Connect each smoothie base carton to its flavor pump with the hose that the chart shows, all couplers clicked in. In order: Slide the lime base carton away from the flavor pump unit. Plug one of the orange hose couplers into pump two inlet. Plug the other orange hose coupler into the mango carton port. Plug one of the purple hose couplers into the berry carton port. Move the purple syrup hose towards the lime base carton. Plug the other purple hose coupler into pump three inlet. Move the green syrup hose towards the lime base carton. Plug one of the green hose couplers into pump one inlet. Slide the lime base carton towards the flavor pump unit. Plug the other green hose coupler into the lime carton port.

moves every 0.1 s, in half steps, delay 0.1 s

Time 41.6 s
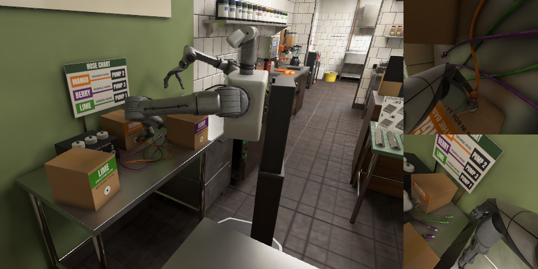C524 R456591652500600500404500529104t509490633i525612635m507613635r489613631e557564680 L406664593426567511445450434007t516467635i517435636m507451567r489454560e435580493

Lt503471490i503528488
Lt504469488i502530486
Lt505466486i504533484
L496498502t505464485i505535483
L493498502t505464485
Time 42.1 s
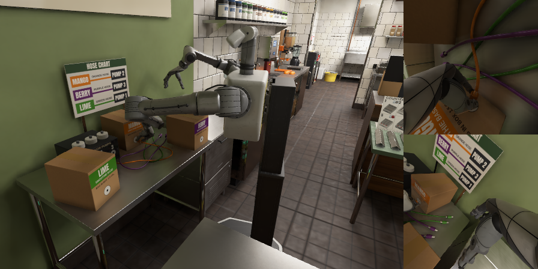C524 R456592652500600500404500529104t509490633i525612635m507613635r489613631e557564680 L406664593426567511445450433006t516466635i518436636m507451568r489454560e435580493

L489498503t505464485
L486496504t505464485
L482496505t505464485
L478498507t505464485i507535483
L476498508t505464485
